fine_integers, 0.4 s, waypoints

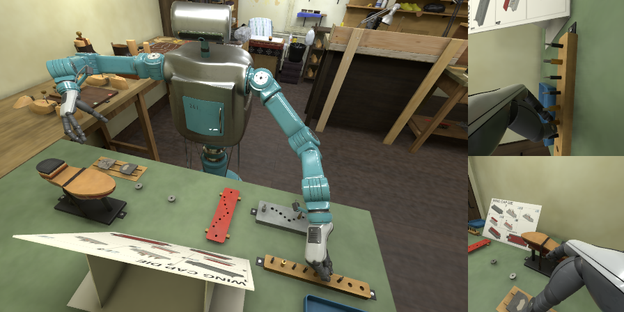R 492 -264 1045, -5 57 -82, 100 9 0, 96, tips 15 -12 123, 21 106 124, 4 106 125. L 684 551 892, 30 61 -74, -94 34 -10, 1, tips 15 -33 125, 16 -53 126, 6 -44 72. Base. Camera 953 332 1478, -73 -16 -66, -26 97 6
49231,-26447,104461,-17794,-19429,-5576,9600,1505,-1204,12307,2120,10565,12424,405,10635,12532,68396,55051,89196,-14444,19811,4447,55,1482,-3289,12452,1635,-5284,12586,608,-4403,7184,0,0,0

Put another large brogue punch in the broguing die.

49213,-26441,104474,-17795,-19431,-5576,9600,1500,-1198,12309,2123,10560,12426,403,10630,12534,68340,55121,89957,-14446,19817,4461,0,1584,-4324,12143,1688,-4836,12323,608,-4402,6788,-4,0,1
